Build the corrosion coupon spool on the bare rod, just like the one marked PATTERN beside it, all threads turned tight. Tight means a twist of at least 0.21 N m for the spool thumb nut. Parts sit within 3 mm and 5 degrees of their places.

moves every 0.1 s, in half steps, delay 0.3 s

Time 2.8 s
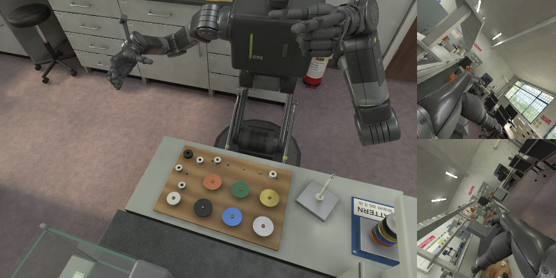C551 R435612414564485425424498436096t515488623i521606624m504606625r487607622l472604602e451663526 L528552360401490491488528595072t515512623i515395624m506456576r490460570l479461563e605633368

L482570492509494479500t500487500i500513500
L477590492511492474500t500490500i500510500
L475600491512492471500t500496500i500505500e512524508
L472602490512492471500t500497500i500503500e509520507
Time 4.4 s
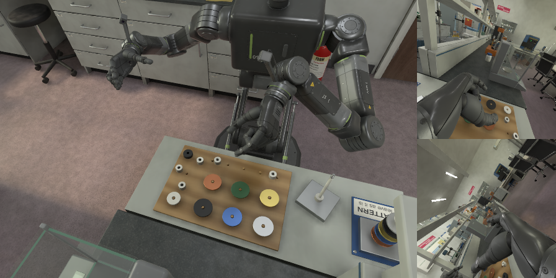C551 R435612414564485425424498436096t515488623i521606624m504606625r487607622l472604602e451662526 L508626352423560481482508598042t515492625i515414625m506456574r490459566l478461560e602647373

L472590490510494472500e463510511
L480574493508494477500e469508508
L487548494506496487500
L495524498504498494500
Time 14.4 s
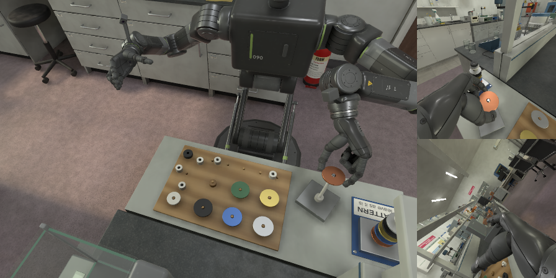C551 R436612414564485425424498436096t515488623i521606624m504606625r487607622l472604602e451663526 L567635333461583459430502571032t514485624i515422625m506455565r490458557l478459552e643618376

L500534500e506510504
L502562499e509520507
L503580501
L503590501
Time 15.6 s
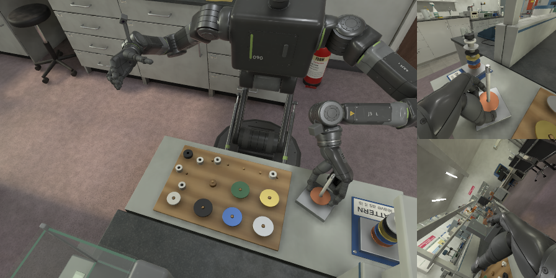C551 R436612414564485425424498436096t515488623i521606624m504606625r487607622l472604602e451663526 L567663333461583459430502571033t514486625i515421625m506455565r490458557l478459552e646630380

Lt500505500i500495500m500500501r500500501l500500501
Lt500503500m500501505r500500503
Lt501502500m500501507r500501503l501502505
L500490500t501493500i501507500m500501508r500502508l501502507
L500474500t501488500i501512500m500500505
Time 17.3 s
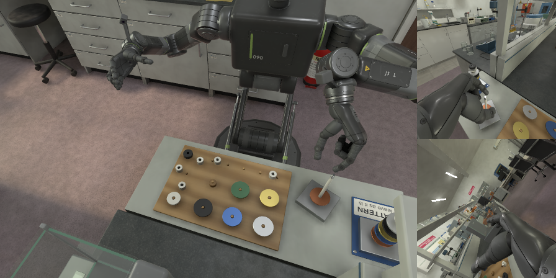C551 R436612414564485425424498436096t515488623i521606624m504606625r487607622l472604602e451663526 L561628340459583462434502575020t515478624i515430625m506456574r490460566l479461560e639607374

L464590534502518499500l500500499e479546491
L468582532500516500500e478544494
L474564528500512500500e483536494
L483542518502510499500
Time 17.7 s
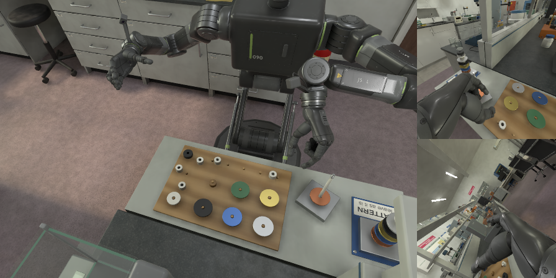C551 R435612414564485425424498436096t515488623i521606624m504606625r487607622l472604602e451663526 L549643350456584469445502583019t515477624i516429625m506456575r490460566l479461560e633611371

L493520509
L499506503
hold
hold
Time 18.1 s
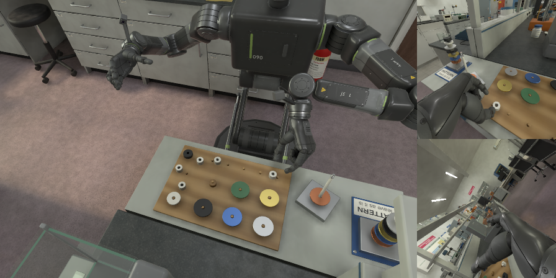C551 R435612414564485425424498436096t515488623i521606624m504606625r487607622l472604602e451663526 L543657356454585474453502588019t515477624i516429625m506456575r490460566l478461559e629618370

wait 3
L494506496
L485516491
L480526489
L482532488t500498500i500502500
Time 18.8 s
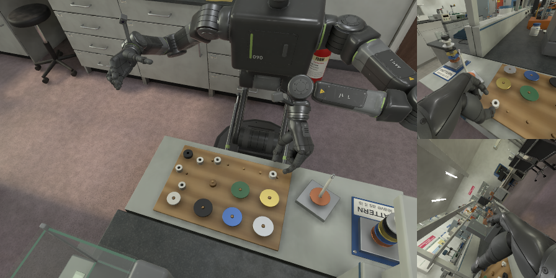C551 R435612414564485425424498436096t515488623i521606624m504606625r487607622l472604602e451663526 L543658356454585474453502589019t515477624i516429625m506456575r490460566l478461559e628619370

L488530492t500492500i500508500
L497526497t500499500i500502500
L502514499t500495499i500505499m500500498r500500499l501500499
L503504501t500498500i500504500m500501500r500500501l501500500
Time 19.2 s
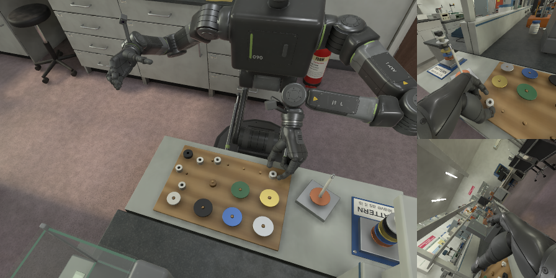C551 R435612414564485425424498436096t515488623i521606624m504606625r487607622l472604602e451663526 L539664354454585474454502589018t515476624i516430625m506456575r490460566l478461559e625622369

Lt500497500
Lt500498501i500503501m500500501r500500501l500500501
Lt500501500i500501500
Lt500497499i500505498m500500499r500500499
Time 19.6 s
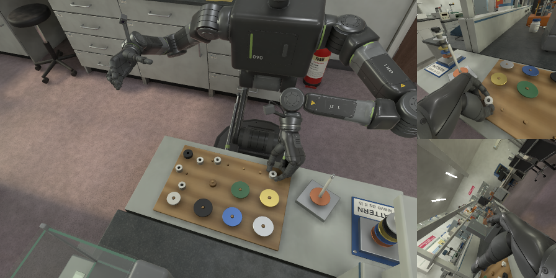C551 R435612414564485425424498436096t515488623i521606624m504606625r487607622l472604602e451663526 L539666354454585474454502589010t515471624i516436625m506457574r490460566l479461559e625624369

Lt500492498i501509497m500500497r500500497l500500497
Lt501488497i502510497l501500497
Lm500500497r500500497
L502490499i501510497m500500497r500500497l501499497e499488498
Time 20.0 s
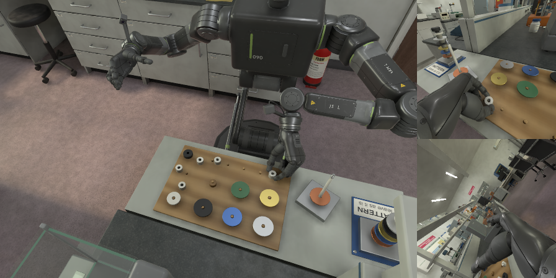C551 R435612414564485425424498436096t515488623i521606624m504606625r487607622l472604602e451663526 L539666354454585474454502589009t515471624i515439625m506457574r490460566l479461560e624624369

L502476499t501489497m500500497e499482498
L509456494498498501500m500500497r500500497l500500498e506474498
L521434487500494500500m500500497r500500497l500500498e513464501
L534418478500488500500e523456504
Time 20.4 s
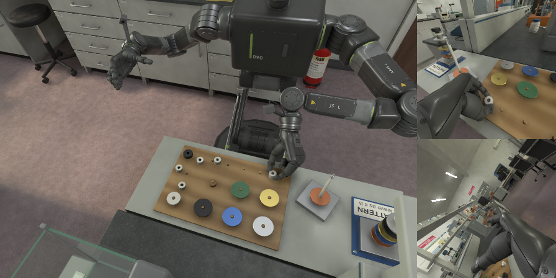C551 R435612414564485425424498436096t515488623i521606624m504606625r487607622l472604602e451663526 L538665353454585474453502589007t515470624i516439625m507456570r490460562l479460556e624623369

L543414472500486500500m500500497r500499497l500499498e531454507
L550418469500484500500e532456511
L553414466500484500500m500500497l500499498e536458514
L554414463500484500500e536460515
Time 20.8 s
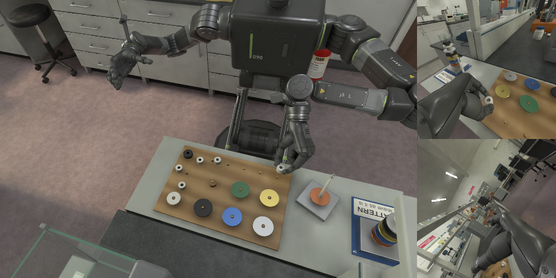C551 R435612414564485425424498436096t515488623i521606624m504606625r487607622l472604602e451663526 L543652350455585471449502586007t515470624i515439625m507456567r490460559l479460553e627616369

L554420463500484500500m500499498r500499499l500499499e530464516
L557438460500482500500e533474517
L563468457500482500500e538490519
L558494462500486500500r499498499e535502518
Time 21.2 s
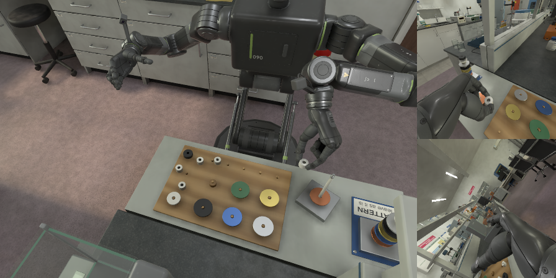C551 R435612414564485425424498436096t515488623i521606624m504606625r487607622l472604602e451663526 L554634343459585467439502579007t515470624i515439625m507456563r490459557l478459551e634607372

L543508472500490500500
L524508484498494501500
hold
hold
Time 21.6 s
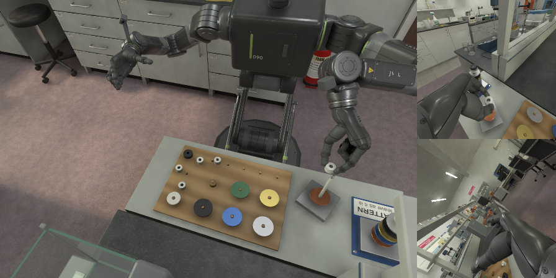C551 R435612414564485425424498436096t515488623i521606624m504606625r487607622l472604602e451663526 L566629335463585463431501572008t515470624i515439625m507455563r490457556l478458551e642604376

hold
hold
hold
L502500499
L504500500
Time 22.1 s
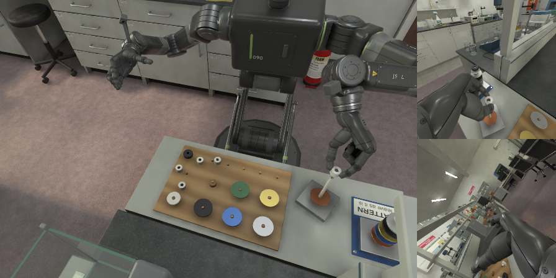C551 R435612414564485425424498436096t515488623i521606624m504606625r487607622l472604602e451663526 L567630333463585461430502571008t515470624i515439625m507455563r490457556l478458551e644605377

L504502500
hold
L500504500
L500508500
L500510500
L502508499
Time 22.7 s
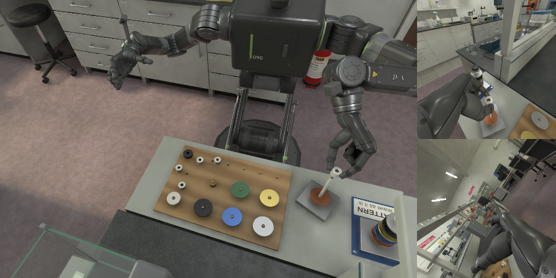C551 R435612414564485425424498436096t515488623i521606624m504606625r487607622l472604602e451663526 L568630333463585461430502571008t515470624i515439625m507455563r490457556l478458551e644606377

L502504499
hold
hold
L503516501
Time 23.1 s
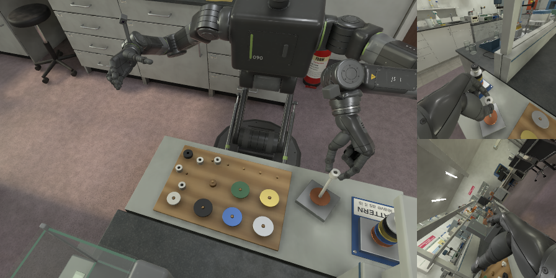C551 R435612414564485425424498436096t515488623i521606624m504606625r487607622l472604602e451663526 L568632333463585461430502571008t515470624i515439625m507455563r490457556l478458551e644607377

L503534501
L502560499
L502576499e505530502
L502588499e503532503
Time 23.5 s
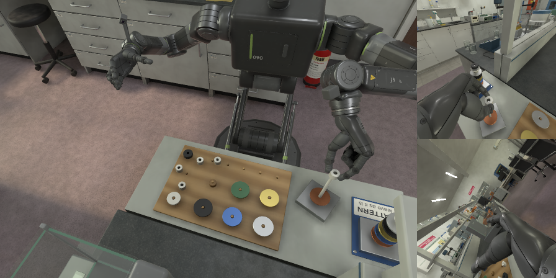C551 R435612414564485425424498436096t515488623i521606624m504606625r487607622l472604602e451663526 L568633333463585461430502571008t515470624i515439625m507455563r490457556l478458551e644607377

L503586501
L503570501
L502548499t501492498i501508498
L502524499t500497499i500503499
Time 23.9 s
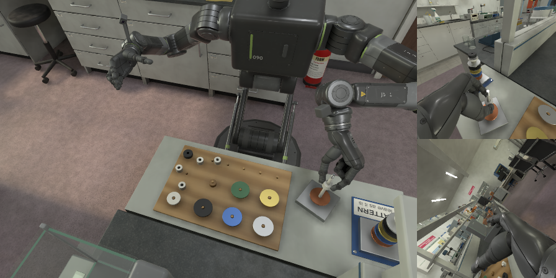C551 R435612414564485425424498436096t515488623i521606624m504606625r487607622l472604602e451663526 L567648333463585461430502571008t515470624i515439625m507455563r490457556l478458551e645613377

L502510499t500501500i500499500
Lt500501500i500499500
L503500501t500501500i500498500
Lt500502500i500497500
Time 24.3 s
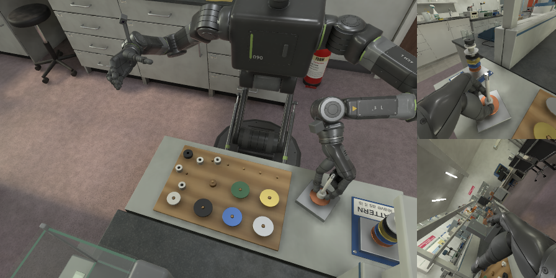C551 R435612414564485425424498436096t515488623i521606624m504606625r487607622l472604602e451663526 L568659333463585461430502571008t515470624i515439625m507455563r490457556l478458551e645619378

Lt500504500i500496500
L500498500t500503500
Lt500501500i500497500m500501504r500502504l500501503
L500490500t500503500i500494500m500501506r500501503
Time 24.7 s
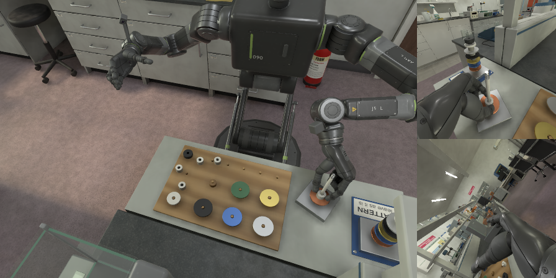C551 R435612414564485425424498436096t515488623i521606624m504606625r487607622l472604602e451663526 L568660333463585461430502571012t515472624i515436625m507455563r490457556l478458551e645619378

L500474500t500509500i500489500m500500506r500502507l501502506
L500446500t500514500i500485500m500500506r500500504l500501503
L502418499t500514500i500486500m499500506r500500504l500500503e499458498
L503396501r500500502l500500502e497448497
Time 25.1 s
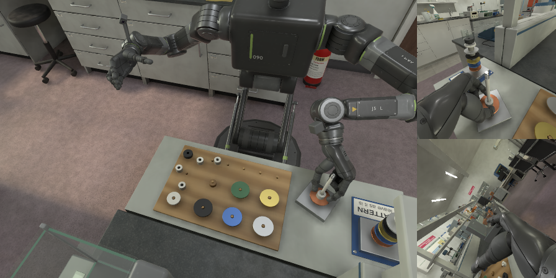C551 R435612414564485425424498436096t515488623i521606624m504606625r487607622l472604602e451663526 L568659333463585461429502571017t515475624i515432625m507456566r490458558l478459553e645619378

L503386501m500500502r500500502e495448498
L484398498502502499500e478454489
L456416492500506500500r500501501l501500501e455458479
L426454487500510500500r500501501e436474470
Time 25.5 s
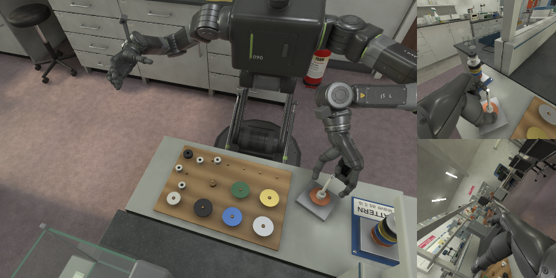C551 R435612414564485425424498436096t515488623i521606624m504606625r487607622l472604602e451663526 L568644333463584461429502571040t515491624i515415625m506456573r490459564l478460557e645612377

L407496484498512501500e426494467
L401532484499514503500r500500501l500501501e427514469
L405552484497514503500e431526474
L412562484497514503500e435532479
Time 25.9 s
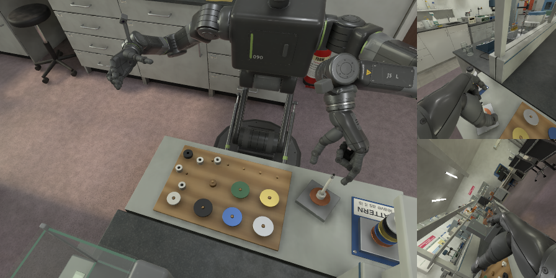C551 R436612414564485425424497436096t515488623i521606624m504606625r487607622l472604602e451663526 L560627332462585463432502574042t515492624i515414625m506456574r490459565l478460559e637604373

L412566484497514503500e435534483
L412568486499514503500l501500500e436534487
L415568487499514503500e433536490
L418566488499512503500e437536493
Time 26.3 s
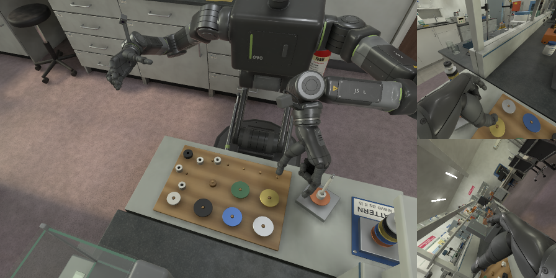C551 R435612414564485425424498436096t515488623i521606624m504606625r487607622l472604602e451663526 L539637329457584466440502580042t515492624i515414625m506456574r490460566l478461560e622608368

L426558487497512503500e443532497
L442544489497510503500
L463530493499506503500
L481514497
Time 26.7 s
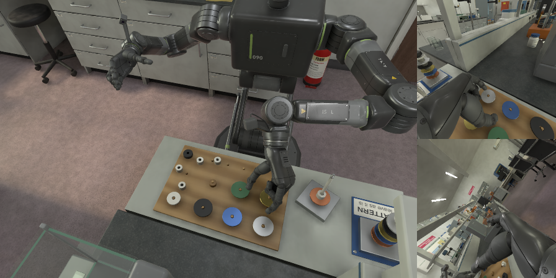C551 R435612414564485425424498436096t515488623i521606624m504606625r487607622l472604602e451663526 L520651326453583470448502585042t515492624i515414625m506456574r490459566l479461560e608615365

hold
hold
hold
L503498501500502500500
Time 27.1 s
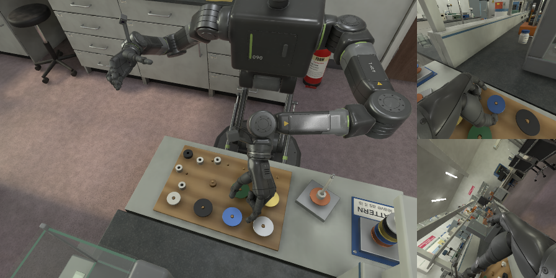C551 R435612414564485425424498436096t515488623i521606624m504606625r487607622l472604602e451663526 L511658324451582472452502588042t515492624i515414625m506456574r490459566l479461560e601619366

hold
hold
hold
hold
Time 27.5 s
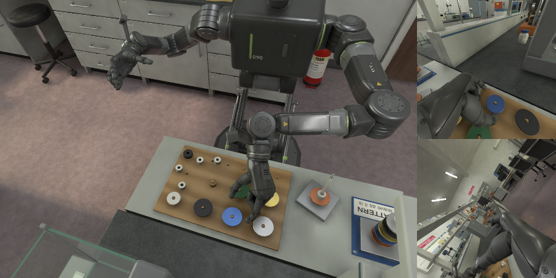C551 R435612414564485425424498436096t515488623i521606624m504606625r487607622l472604602e451663526 L511658324451582472453502588042t515492624i515414625m506456574r490459566l479461560e601619366

hold
hold
L504496500
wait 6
L492506497
L484514492
L478524489
L481528490498500501500t500497500i500503500
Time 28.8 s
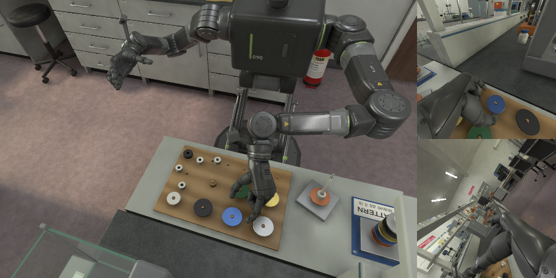C551 R435612414564485425424498436096t515488623i521606624m504606625r487607622l472604602e451663526 L511658324451582472453502588042t515492624i515414625m506456574r490459566l479461560e601619366

L489530494t500491500i500509500
L497526497t500499500i500502500
L500514500t500495500i500505500m500500499r500500499l500500499
Lt500499500i500502500m500500501r500501500l500499500e497496499
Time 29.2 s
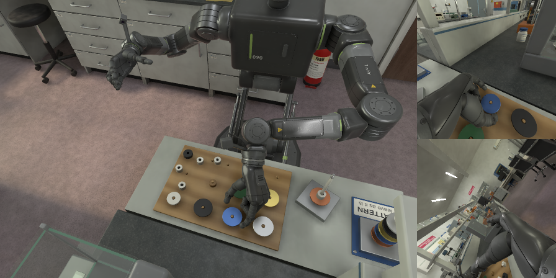C551 R435612414564485425424498436096t515488623i521606624m504606625r487607622l472604602e451663526 L507662322451582472453502588041t515492624i515415625m506456574r490459566l479461560e597622366

L503498501t500496500i500505500m500500501l500500501
Lt500501500i500501500
Lt500496500i500505500m500500499r500499499l500500499
Lt500493499i500507499m500500497r500500497l501500497
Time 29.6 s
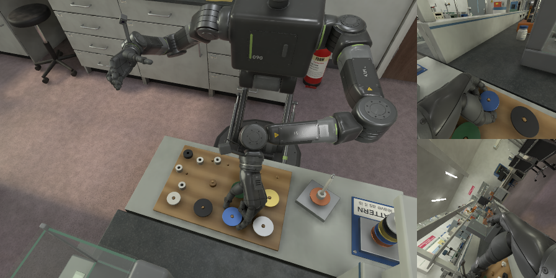C551 R435612414564485425424498436096t515488623i521606624m504606625r487607622l472604602e451663526 L506666321451582471453502588033t515486624i515421625m506456574r490460566l479461559e596624366

hold
Lt501491499i501507499m500500497r500500497l501500497
Lm500500497r500500497
L503490501m500500497r500500497l500500498
L503476501m500500497r500500497l500500498
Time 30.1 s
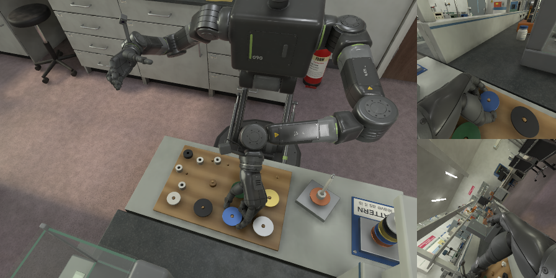C551 R435612414564485425424498436096t515488623i521606624m504606625r487607622l472604602e451663526 L506666321451582472453502588031t515486624i515423625m506456572r490460564l479461558e596623366

L514456503500498500500
L533438508500494500500m500500497r500499498l500499498
L556432512500492500500e544464497
L575434515500490500500e559464498
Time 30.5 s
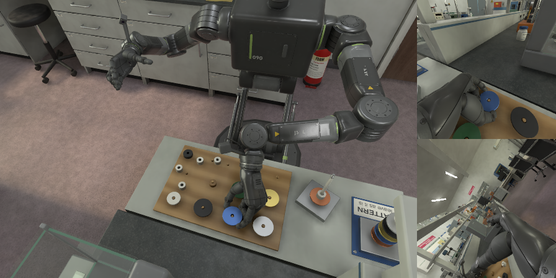C551 R435612414564485425424498436096t515488623i521606624m504606625r487607622l472604602e451663526 L506665321451582472453502588031t515485624i515422625m506456568r490460560l479461555e596622366

L585440518501488502500m500499498r500499499l500499499e567468501
L587444519500488500500e569474505
L585440519500490500500e564472509
L585442519500488500500r500498499e563472511
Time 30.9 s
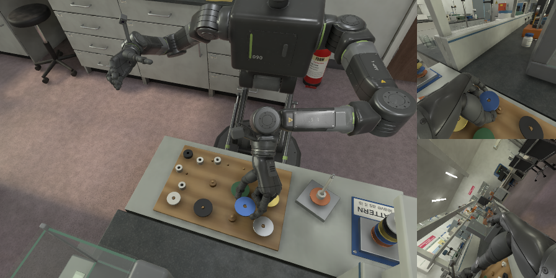C551 R435612414564485425424498436096t515488623i521606624m504606625r487607622l472604602e451663526 L516652323452582469448502585031t515485624i515422625m506456566r490460559l478460553e605616365

L587442519500488500500e564472515
L587442519500488500500e563474518
L587448519502488499500e565478521
L589462518502488499500e566484525
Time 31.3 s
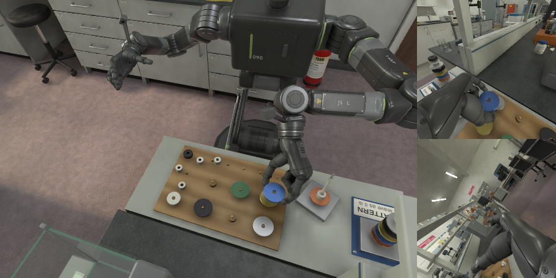C551 R435612414564485425424498436096t515488623i521606624m504606625r487607622l472604602e451663526 L534640327455582465441502581032t515485624i515422625m506455564r490458558l478459552e619610367

L587480517500490500500e568494529
L584504516500490500500e564506530
L568514514500492500500
L547516509500494500500
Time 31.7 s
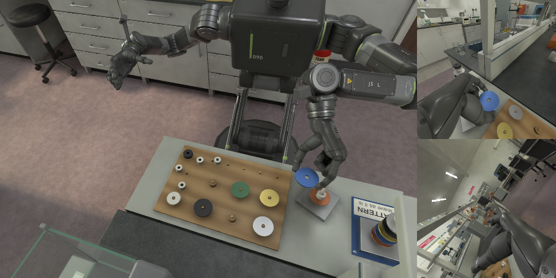C551 R435612414564485425424497436096t515488623i521606624m504606625r487607622l472604602e451663526 L552630331458582461434502575032t515485624i515422625m506455564r490457557l478459552e633606371

L526510507500496500500
L512504502
hold
hold
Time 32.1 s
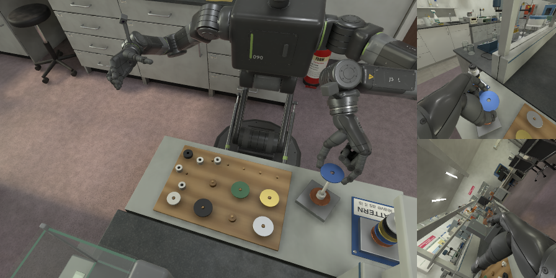C551 R436612414564485425424497436096t515488623i521606624m504606625r487607622l472604602e451663526 L566632333460582458430502571032t515485624i515422625m506455564r490457557l478459552e644607377

hold
hold
hold
L501500502
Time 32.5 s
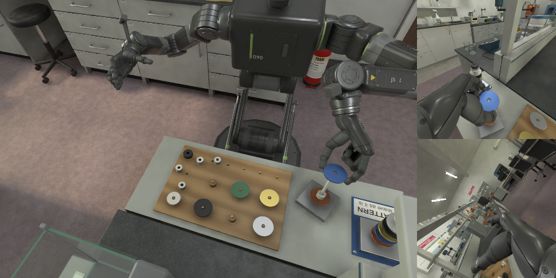C551 R435612414564485425424498436096t515488623i521606624m504606625r487607622l472604602e451663526 L568633333460582458429502571032t515485624i515422625m506455564r490457557l478459552e646608378

L501502502
L501504502
hold
L503502501
L503502501
hold
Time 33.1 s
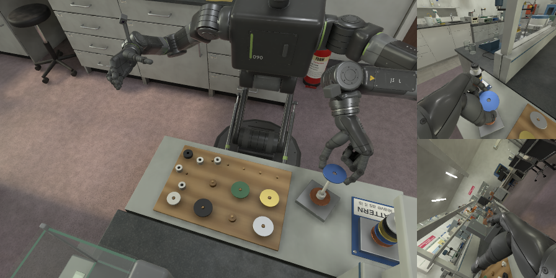C551 R435612414564485425424498436096t515488623i521606624m504606625r487607622l472604602e451663526 L568633334460582458429502571032t515485624i515422625m506455564r490457557l478459552e645608378

L500500500
L500502500
hold
hold
L503500501
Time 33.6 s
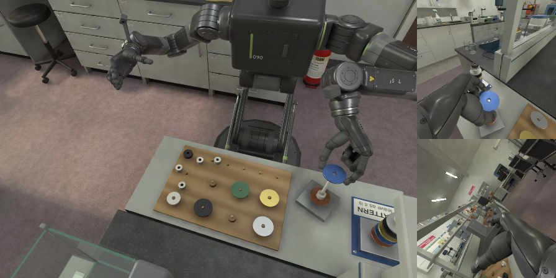C551 R435612414564485425424498436096t515488623i521606624m504606625r487607622l472604602e451663526 L568634334460582458429502571032t515485624i515422625m506455564r490457557l478459552e646608378

L503502501
L502506499
hold
hold
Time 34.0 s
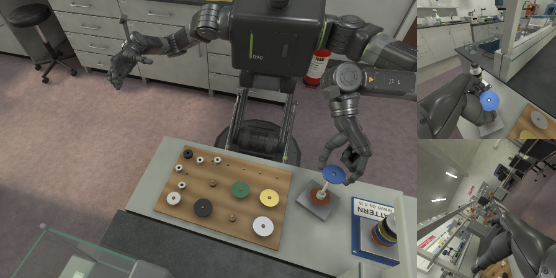C551 R435612414564485425424498436096t515488623i521606624m504606625r487607622l472604602e451663526 L568634334460582458429502571032t515485624i515422625m506455564r490457557l478459552e646609378

hold
L501512502502500499500
L501528502
L500550500
L502566499e505526502
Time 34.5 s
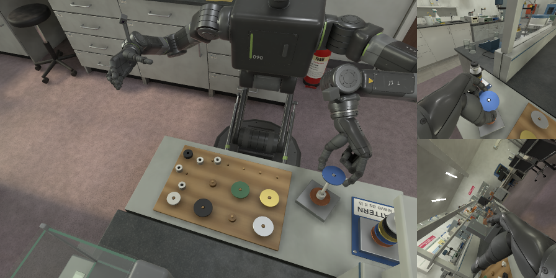C551 R435612414564485425424498436096t515488623i521606624m504606625r487607622l472604602e451663526 L568635334460582458429502571032t515485624i515422625m506455564r490457557l478459552e646609378

L503576501e506528504
L503574501e506530504
L500558500
L502540499t500494500i500506500
